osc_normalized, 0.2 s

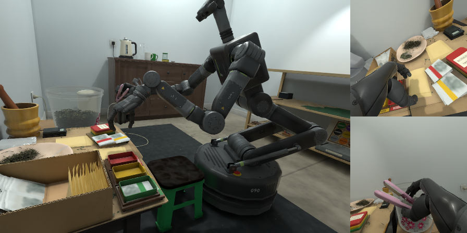R 752 -178 161, 44 79 -42, 78 -11 61, 36, tips 14 20 124, 23 72 125, 6 70 125, -10 41 61, -22 40 55. L 666 293 112, 9 -5 -100, -83 -56 -4, 55, tips 15 -11 124, 23 -79 125, 6 -82 125, -10 -40 66, -21 -39 59. Base. Camera 538 1031 379, -11 -95 -28, -99 9 8

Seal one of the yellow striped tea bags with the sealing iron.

[0.000, 0.000, 0.000, 0.000, 0.000, 0.000, 0.57, 0.000, 0.000, 0.000, 0.000, 0.000, 0.000, 0.000, 0.000, 0.000, 0.000, 0.000, 0.000, 0.000, 0.000, 0.000, 0.066, -0.297, -0.005, 0.069, 0.020, 0.097, 0.02, 0.000, 0.008, 0.001, 0.000, 0.026, 0.000, 0.000, 0.004, 0.000, 0.000, 0.000, 0.000, 0.000, 0.000, 0.000, 0.000, 0.000, 0.000]
